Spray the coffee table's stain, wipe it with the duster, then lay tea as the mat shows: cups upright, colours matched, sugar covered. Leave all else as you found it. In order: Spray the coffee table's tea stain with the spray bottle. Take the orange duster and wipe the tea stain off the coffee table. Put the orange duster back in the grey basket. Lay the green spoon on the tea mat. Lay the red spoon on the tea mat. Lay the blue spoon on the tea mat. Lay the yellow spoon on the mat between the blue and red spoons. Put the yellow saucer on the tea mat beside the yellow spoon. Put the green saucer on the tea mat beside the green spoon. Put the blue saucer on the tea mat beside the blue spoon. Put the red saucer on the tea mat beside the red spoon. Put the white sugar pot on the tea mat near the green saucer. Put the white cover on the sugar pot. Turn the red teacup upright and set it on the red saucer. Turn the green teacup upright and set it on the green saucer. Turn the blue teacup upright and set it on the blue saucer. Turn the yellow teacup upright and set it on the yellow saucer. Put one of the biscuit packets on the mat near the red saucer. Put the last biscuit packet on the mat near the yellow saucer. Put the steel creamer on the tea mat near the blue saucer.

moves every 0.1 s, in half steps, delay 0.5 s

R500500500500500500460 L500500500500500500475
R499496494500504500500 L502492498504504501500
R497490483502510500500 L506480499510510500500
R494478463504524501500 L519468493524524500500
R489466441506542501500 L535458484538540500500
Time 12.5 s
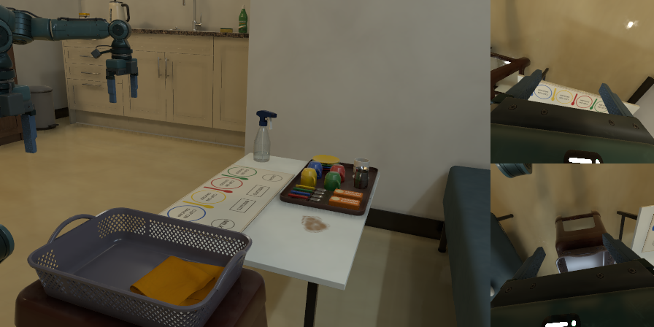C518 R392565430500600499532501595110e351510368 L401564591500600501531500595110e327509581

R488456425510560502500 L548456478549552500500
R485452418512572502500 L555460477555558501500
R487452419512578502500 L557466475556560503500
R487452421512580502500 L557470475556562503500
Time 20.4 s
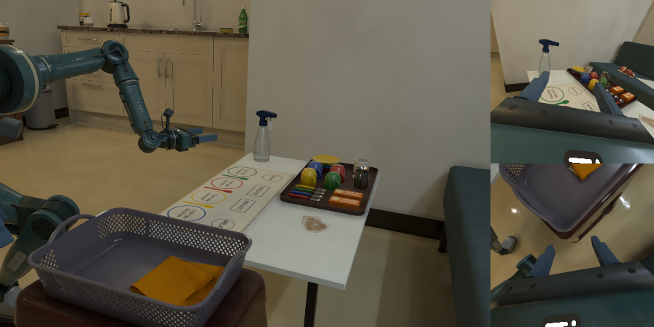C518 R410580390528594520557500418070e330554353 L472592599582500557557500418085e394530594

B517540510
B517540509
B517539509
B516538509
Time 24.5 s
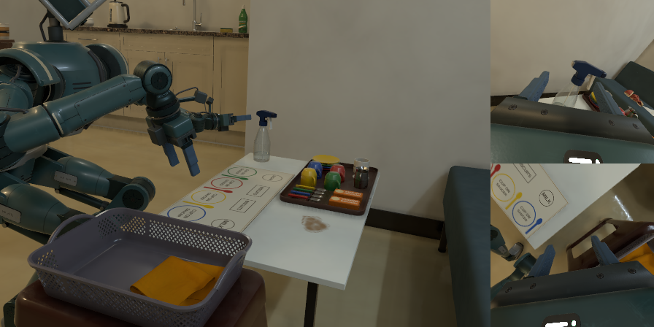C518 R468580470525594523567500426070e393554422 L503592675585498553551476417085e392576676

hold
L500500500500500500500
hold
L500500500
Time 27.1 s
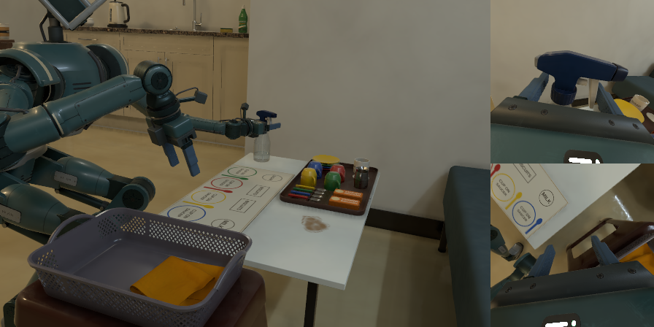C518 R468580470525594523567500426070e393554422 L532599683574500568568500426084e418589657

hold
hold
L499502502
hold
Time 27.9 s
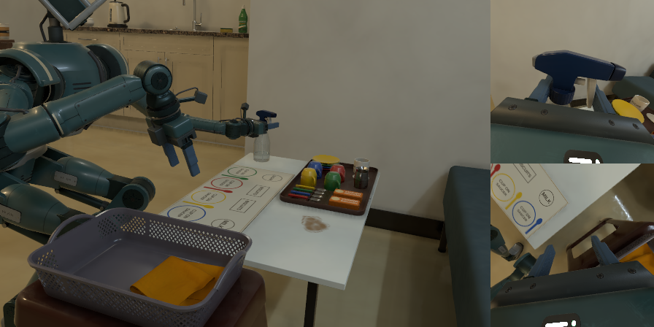C518 R468580470525594523567500426070e393554422 L532599682573500568568500427065e418590657

L503460437507504509500
L506474402511504517500
L507488381514506520500
L509496374520508522500
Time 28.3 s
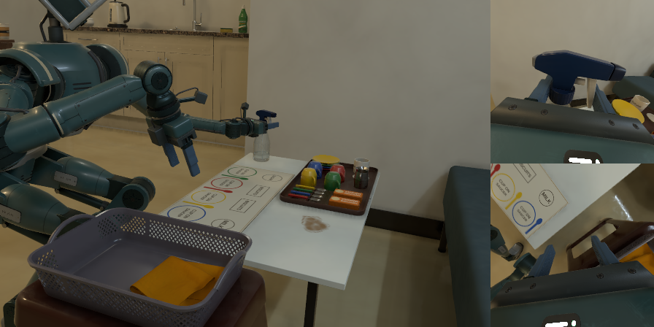C518 R468580470525594523567500426070e393554422 L532598683573500568568500427065e418589657

L507500373521510525500
L508502371525512524500
L507504373525514524500
L507504373528514523500
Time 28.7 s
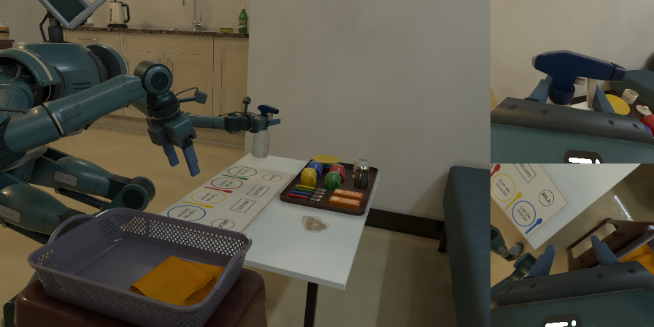C518 R468580470525594523567500426070e393554422 L532591667575503566566511425065e419589656

L508504371530514522500
L509506374532514518500
L509506374533514516500
L507506373531514515500
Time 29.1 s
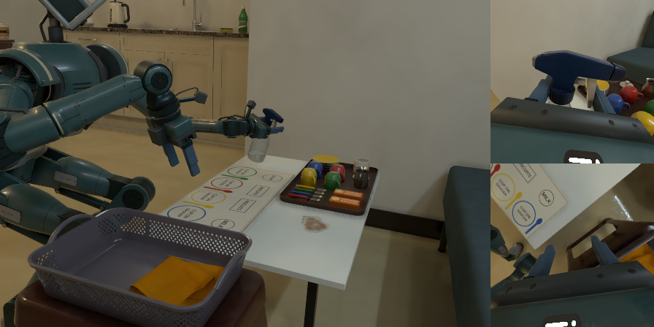C518 R468580470525594523567500426070e393554422 L534591640579505561556534425065e426592647

L507504375529514513500
L506504389524510509500
L504504406519508507500
L504504436511506504500
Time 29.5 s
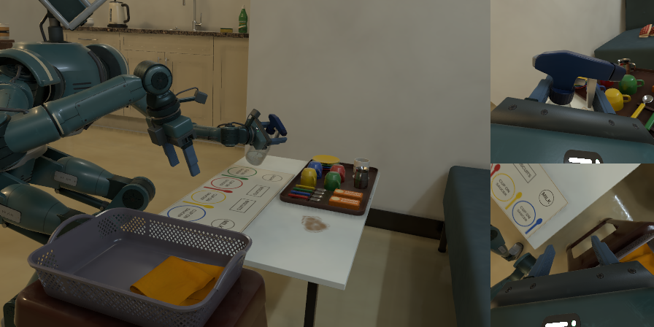C518 R468580470525594523567500426070e393554422 L536593613584504554542557430065e432594635

L503502461508504503500
L502502482
hold
hold
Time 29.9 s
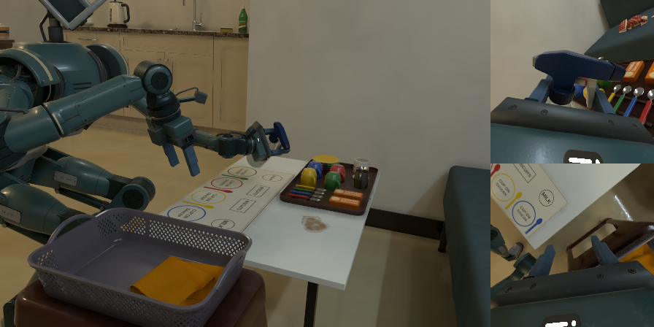C518 R468580470525594523567500426070e393554422 L537593591588501548533572439065e438594620

L499500502
hold
hold
hold
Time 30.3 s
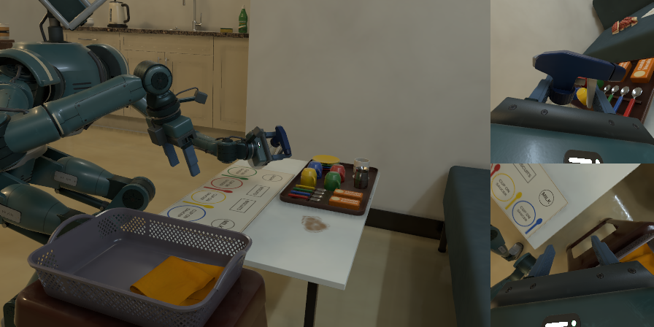C518 R468580470525594523567500426070e393554422 L537594580589500546529577443065e440593613

L500498500502500501490
L500498500502500501490
L500498500502500501490
L500500500
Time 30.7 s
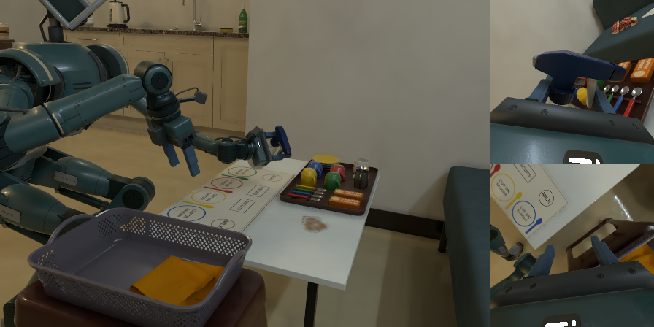C518 R468580470525594523567500426070e393554422 L537594581589500546529576443065e440593613

hold
L500500500500500500490
hold
hold
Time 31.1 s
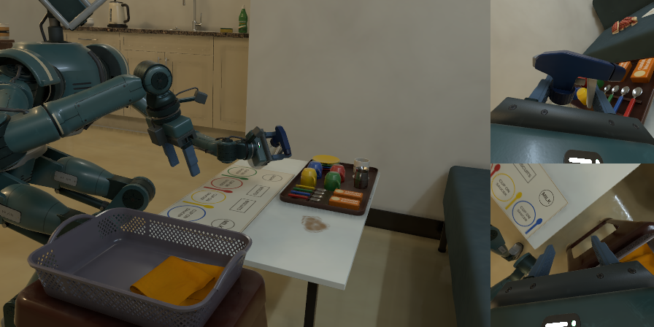C518 R468580470525594523567500426070e393554422 L537594581589500546529577443065e440593613

L500500500500500500508
hold
hold
hold
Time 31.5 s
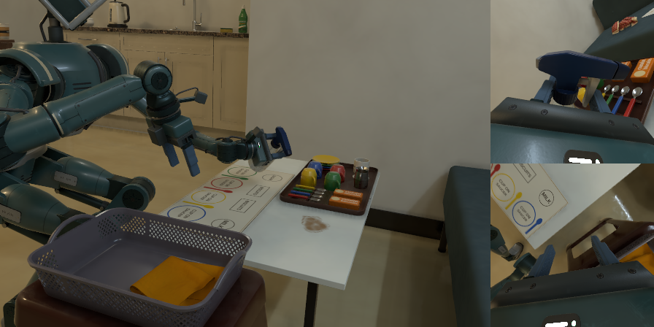C518 R468580470525594523567500426070e393554422 L537594581589500546529577443055e440593613

L500498500502500501490
L500498500502500501490
L500498500500500500490
L500500500500500500490
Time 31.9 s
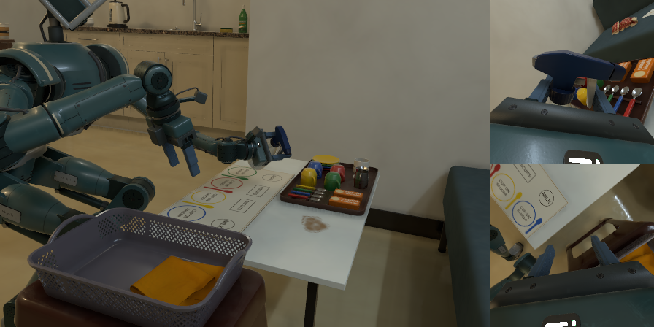C518 R468580470525594523567500426070e393554422 L537594581589500546529576443065e440593613

L500500500500500500490
hold
L500500500502500501509
hold
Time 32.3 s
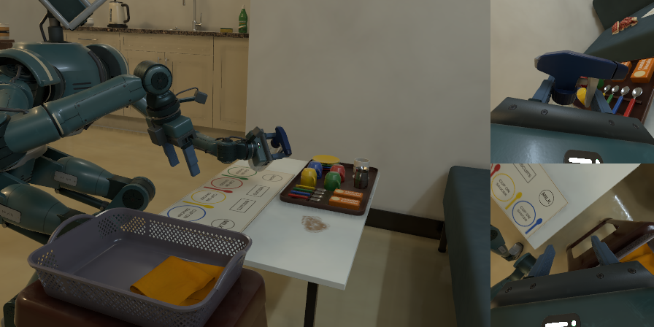C518 R468580470525594523567500426070e393554422 L537594581589500546529577443058e440593613

hold
L500498500
L500498500500500500490
L500498500500500500490
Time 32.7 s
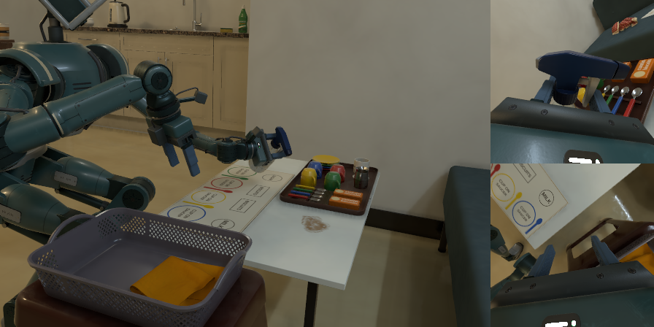C518 R468580470525594523567500426070e393554422 L537594581589500546530576442055e440593613

L500500500500500500490
L500500500502500501490
hold
hold
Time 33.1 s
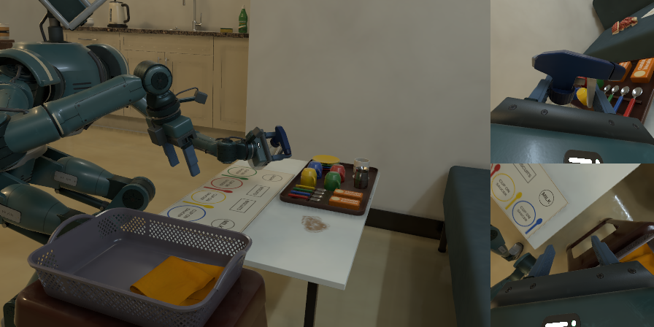C518 R468580470525594523567500426070e393554422 L537594581589500546529577443066e440593613

L500498500500500500509
hold
hold
hold
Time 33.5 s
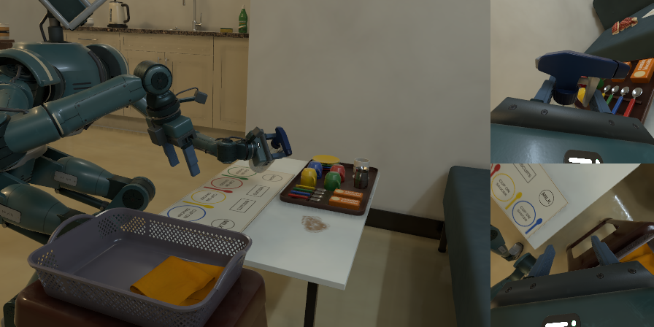C518 R468580470525594523567500426070e393554422 L537594581589500546530577443055e440593613

hold
hold
hold
hold
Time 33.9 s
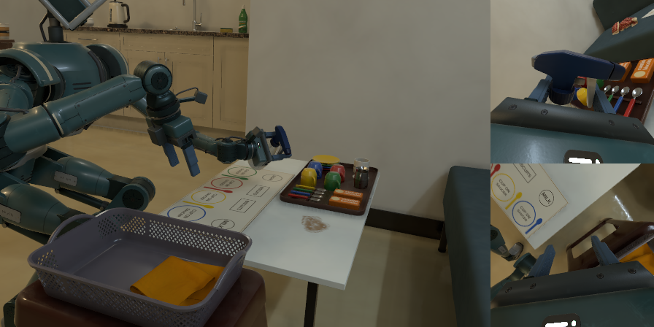C518 R468580470525594523567500426070e393554422 L537594581589500546530576443066e440593613

hold
L500498500
hold
hold
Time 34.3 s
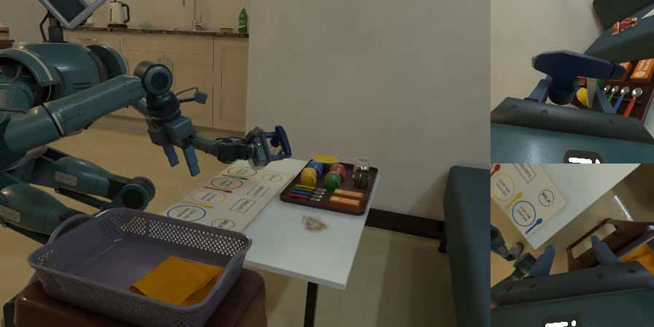C518 R468580470525594523567500426070e393554422 L537594581589500546530576443066e440593613

hold
L500488506500500500500
L500478519498498499500
L499476551491496495500
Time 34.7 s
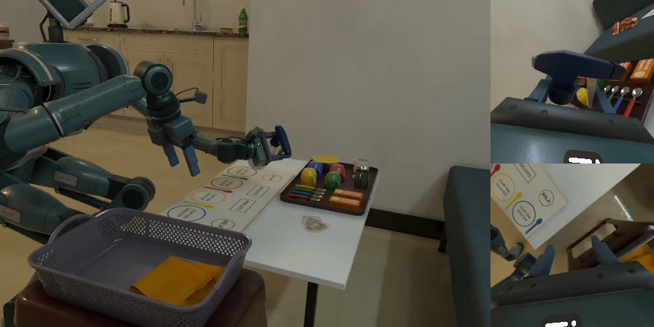C518 R468580470525594523567500426070e393554422 L537594581589500546530576443066e440593613

L496478582486496491500
L494482611481494487500
L494486623478492484500
L494490630474490482500
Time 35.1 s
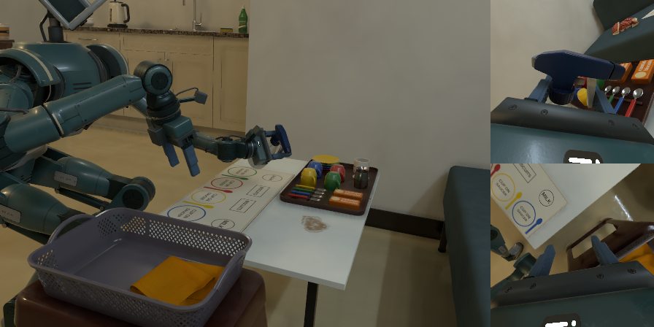C518 R468580470525594523567500426070e393554422 L537593581589500546530576443066e440593614

L494492630473488480500
L494494630471488479500
L494498630471488479500
L492500633470488478500
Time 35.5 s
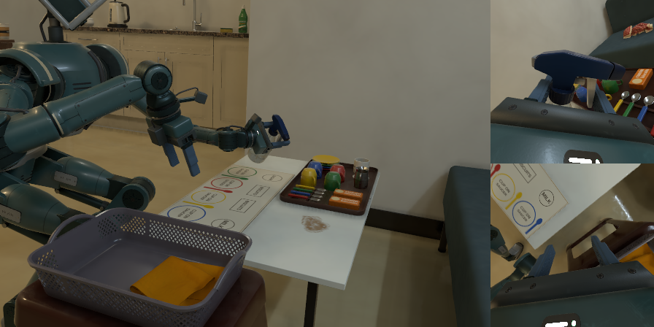C518 R468580470525594523567500426070e393554422 L536588600587499549538566435066e437593625

L492502633470488478500
L493504631471488479497
L494506628474490482500
L493510627476490483500
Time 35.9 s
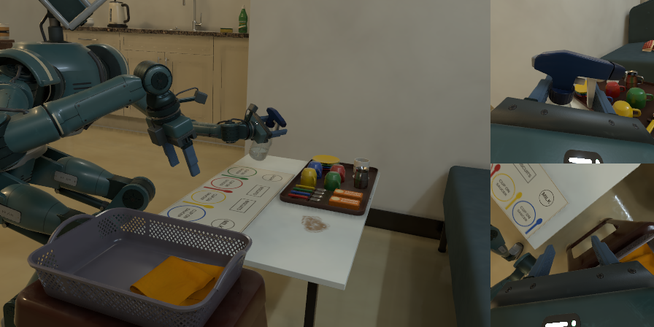C518 R468580470525594523567500426070e393554422 L535587628583497556551545427066e431593640

L493514619478492484500
L495524596483494489500
L495530566489496494500
L497532533495496496500
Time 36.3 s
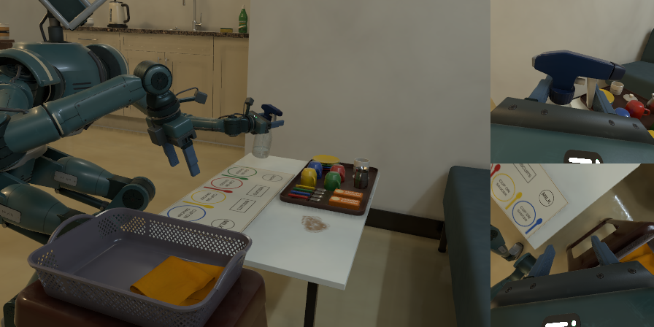C518 R468580470525594523567500426070e393554422 L534588656577498564563519425065e424590651

L498530510
L501520498
L501514498499500502523
hold
